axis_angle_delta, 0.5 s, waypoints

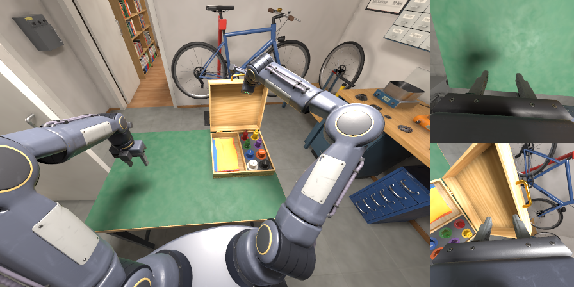R 688 -301 1259, 74 -13 -66, 58 -37 72, 44. L 467 239 1073, 0 1 -100, -15 -99 -1, 58. Base. Head -12 48. Camera 50 -17 1597, 65 -14 -74, -21 -98 0

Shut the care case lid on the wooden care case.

right position: 8.2 -0.7 2.4; rotation: -0.68 -0.57 0.46 21.6
left position: 0.0 0.0 0.0
base: 0.0 0.0 0.0
